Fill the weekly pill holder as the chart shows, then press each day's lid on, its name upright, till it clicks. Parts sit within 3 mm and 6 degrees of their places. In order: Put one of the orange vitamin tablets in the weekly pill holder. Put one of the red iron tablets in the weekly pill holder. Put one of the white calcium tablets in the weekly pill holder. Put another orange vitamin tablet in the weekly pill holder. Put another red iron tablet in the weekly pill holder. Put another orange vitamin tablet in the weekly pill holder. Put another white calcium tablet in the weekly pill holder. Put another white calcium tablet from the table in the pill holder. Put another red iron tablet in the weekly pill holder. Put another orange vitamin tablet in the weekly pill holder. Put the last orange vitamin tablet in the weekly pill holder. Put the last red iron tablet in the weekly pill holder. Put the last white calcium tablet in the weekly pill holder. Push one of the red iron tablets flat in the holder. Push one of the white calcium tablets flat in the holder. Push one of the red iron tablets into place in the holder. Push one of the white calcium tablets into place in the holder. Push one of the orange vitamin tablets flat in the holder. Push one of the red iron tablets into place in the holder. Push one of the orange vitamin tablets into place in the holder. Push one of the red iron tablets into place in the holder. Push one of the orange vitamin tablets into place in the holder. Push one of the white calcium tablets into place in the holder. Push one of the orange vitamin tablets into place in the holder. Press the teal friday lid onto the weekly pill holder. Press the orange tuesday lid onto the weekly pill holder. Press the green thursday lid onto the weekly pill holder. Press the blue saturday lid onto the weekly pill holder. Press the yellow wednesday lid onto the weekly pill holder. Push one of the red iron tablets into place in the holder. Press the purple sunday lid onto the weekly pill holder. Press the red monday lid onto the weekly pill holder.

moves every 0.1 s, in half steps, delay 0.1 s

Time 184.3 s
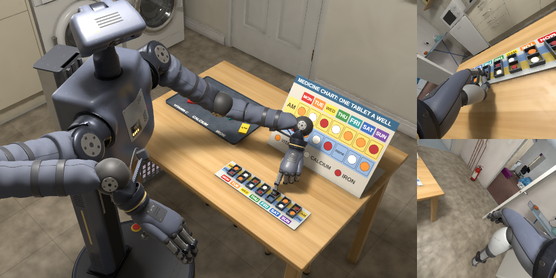C542 R479713402500600500594500467096t515488623i521606624m504606625r487607622l472604602e376662404 L570806531496600491540509591000t532422595i530389621m505460564r490462559l478463554e513757585

L502490500
L500482500i499502501
L502472498i501500500
L511460496i501499500
L519456493
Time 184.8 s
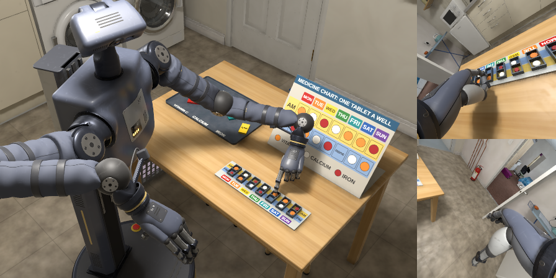C542 R479713402500600500594500467096t515488623i521606624m504606625r487607622l472604602e376662404 L571801531497600492539509592000t532422595i528392622m505460564r490462559l478463554e513756586

L515470494
hold
hold
hold
hold
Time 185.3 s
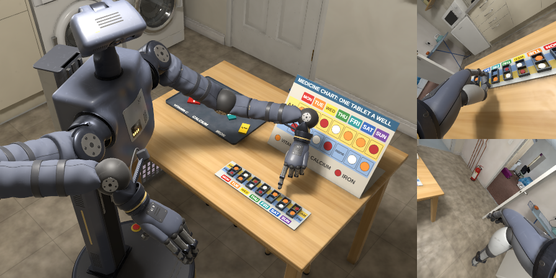C542 R479713402500600500594500467096t515488623i521606624m504606625r487607622l472604602e376662404 L573796530497600492539509592000t532422595i529390622m505460564r490462559l478463554e516753585

hold
L514502478500480500500
L527506458502458498500
L535508445502446498500
L538510443500444500500
L524506463500464500500
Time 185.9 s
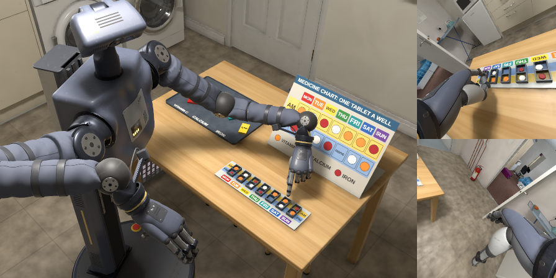C542 R479713402500600500594500467096t515488623i521606624m504606625r487607622l472604602e376662404 L578797523499600493515507599000t532422595i529391622m505460564r490462559l478463554e515755582

L510502487500486498500
L502500500
hold
hold
hold
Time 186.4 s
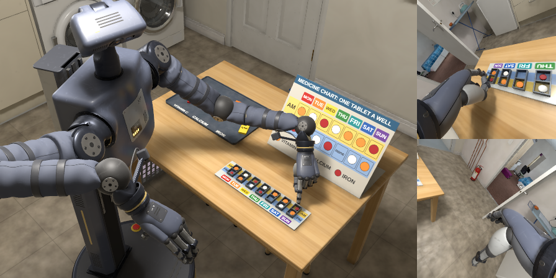C542 R479713402500600500594500467096t515488623i521606624m504606625r487607622l472604602e376662404 L581798518500600493499507600000t532422595i529391622m505460564r490462559l478463554e514757580

L500514500
L500526502
L500532502
L500528500
L498524500
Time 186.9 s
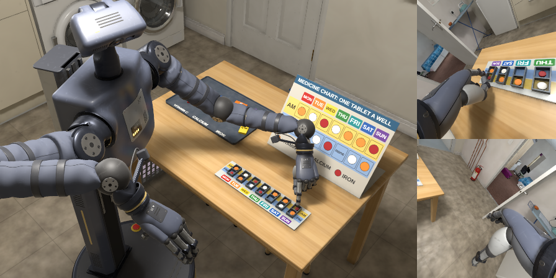C542 R479713402500600500594500467096t515488623i521606624m504606625r487607622l472604602e376662404 L581803518500600493499507600000t532422595i529391622m505460564r490462559l478463554e513757579

L500518500
L498510500
L496506499502500500500
L496506499
L496506499
